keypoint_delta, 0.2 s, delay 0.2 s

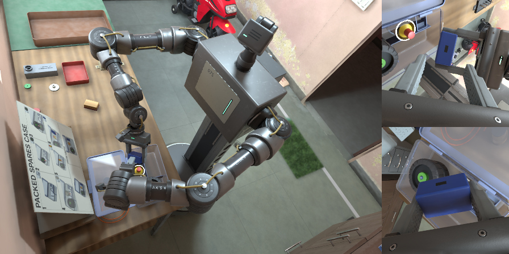R 22 986 469, 15 85 -51, -87 36 33, 61. L 6 929 399, 12 62 77, -8 -77 63, 56. Base. Camera 1169, 21 81 55, 97 -26 0

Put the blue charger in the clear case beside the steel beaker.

R500500500491503504509496497 L503525532501500499501500499 B500500500
